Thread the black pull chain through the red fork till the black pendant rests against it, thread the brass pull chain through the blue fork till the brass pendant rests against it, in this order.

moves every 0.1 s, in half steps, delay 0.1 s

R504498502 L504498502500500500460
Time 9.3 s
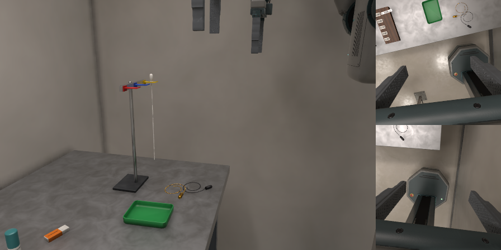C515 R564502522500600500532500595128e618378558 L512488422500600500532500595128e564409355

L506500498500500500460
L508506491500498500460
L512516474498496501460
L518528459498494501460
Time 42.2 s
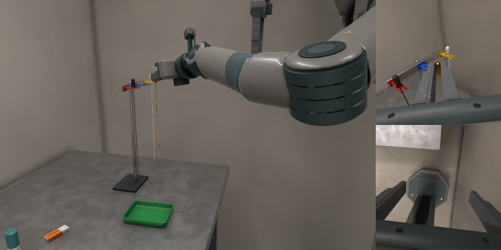C515 R564502522500600500532500595128e618378558 L474520479444523580582499557011e551508350

hold
hold
hold
hold
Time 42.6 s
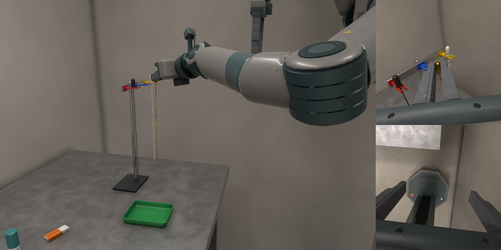C515 R564502522500600500532500595128e618378558 L474520479444523580582499557011e551508350

hold
hold
L503498503
L498498504498500501500
L494498505
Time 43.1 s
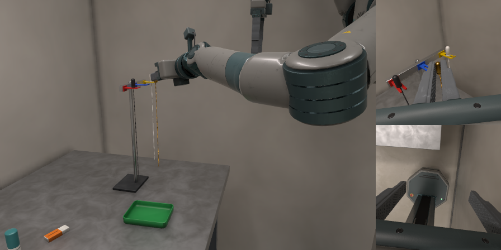C515 R564502522500600500532500595128e618378558 L474520479444523580582499557011e551508350

L489498506
L485498510
L482498510
L478498511
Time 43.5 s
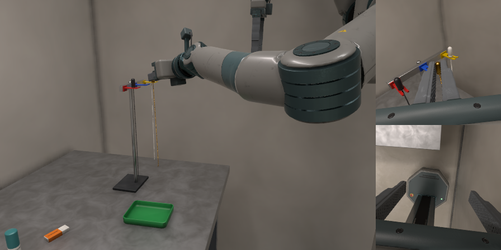C515 R564502522500600500532500595128e618378558 L471520480444523580582500557011e549508351

L476498509
L476498509
L478500508500498500500
L482502507
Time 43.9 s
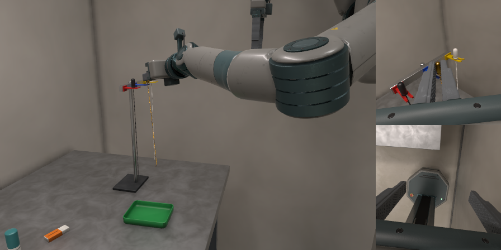C515 R564502522500600500532500595128e618378558 L466520481444523580582500557011e547507353

L487504506
L491504505
L494504502
hold
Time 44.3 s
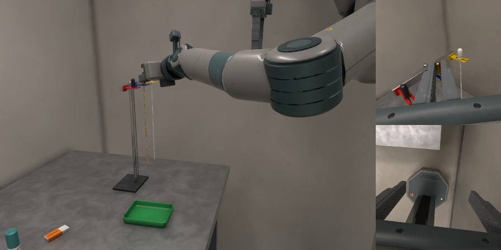C515 R564502522500600500532500595128e618378558 L463521482444523579582500558011e545507355

L501500502
hold
hold
hold
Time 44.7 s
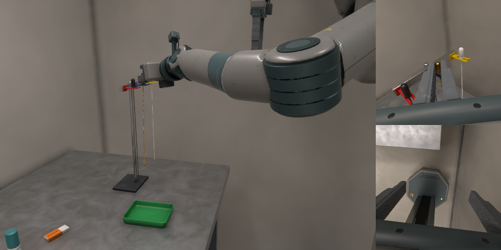C515 R564502522500600500532500595128e618378558 L463522482444523579582500558011e545507356

L504498502
hold
hold
hold
